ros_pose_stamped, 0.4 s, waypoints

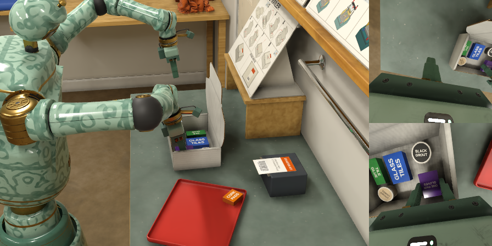R 535 -30 48, 26 1 -97, -2 -100 -2, 43. L 556 279 183, 15 -1 -99, -1 -100 1, 0. Base. Camera 350 -1390 933, 12 86 -50, 99 -15 -3
right_pose: {position: {x: 0.5349, y: -0.0303, z: 0.0477}, orientation: {x: -0.991, y: 0.013, z: -0.130, w: 0.006}}
right_gripper: {position: 0.0431}
left_pose: {position: {x: 0.5556, y: 0.2791, z: 0.1827}, orientation: {x: 0.997, y: -0.006, z: 0.074, w: 0.004}}
left_gripper: {position: 0.0000}
base: {forward: 0.0000, left: 0.0000, turn_left: 0.000}

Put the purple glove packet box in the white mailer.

right_pose: {position: {x: 0.5347, y: -0.0316, z: 0.0191}, orientation: {x: -0.991, y: 0.011, z: -0.131, w: 0.009}}
right_gripper: {position: 0.0319}
left_pose: {position: {x: 0.5555, y: 0.2789, z: 0.1829}, orientation: {x: 0.997, y: -0.006, z: 0.074, w: 0.004}}
base: {forward: 0.0000, left: -0.0005, turn_left: 0.000}
